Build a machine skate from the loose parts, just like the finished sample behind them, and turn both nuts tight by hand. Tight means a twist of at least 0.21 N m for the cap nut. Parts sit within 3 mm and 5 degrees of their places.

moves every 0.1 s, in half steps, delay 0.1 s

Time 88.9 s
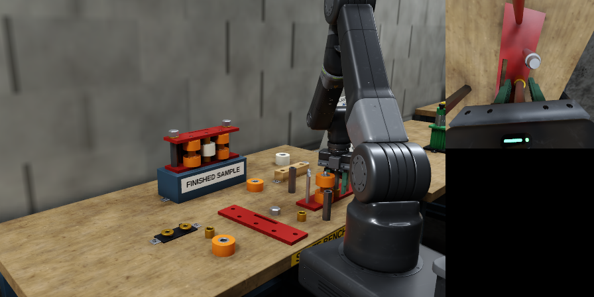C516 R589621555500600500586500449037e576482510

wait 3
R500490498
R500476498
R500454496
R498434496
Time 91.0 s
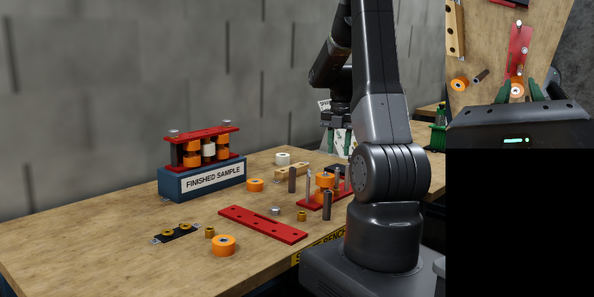C516 R589589555500600500586500449037e578468488

B500466515
B499456519
B499447522
B500441525
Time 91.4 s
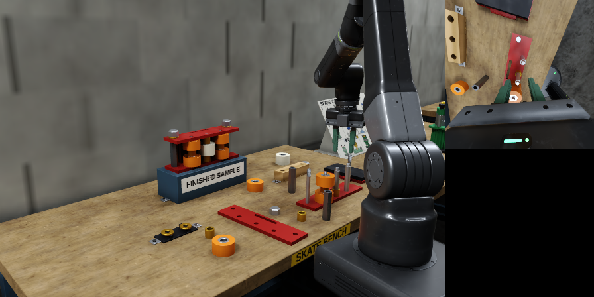C516 R595589562500600500588500452037e587468494

B501438527
B501437527
B500437527
B500440526
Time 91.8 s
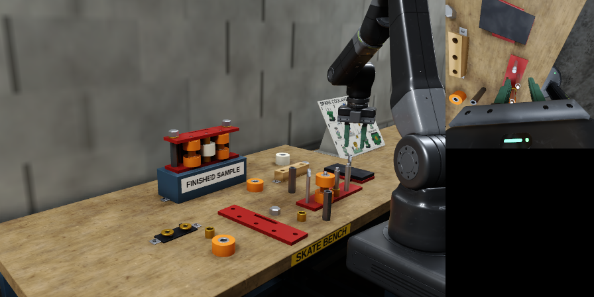C516 R608590576500600500591500460037e605468507

R500498498 B500446523
B500454519
B500463516
B499474512
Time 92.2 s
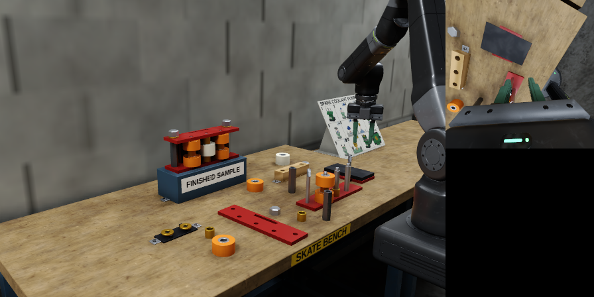C516 R619590589500600500594500466037e621468521

B499486506
hold
hold
hold
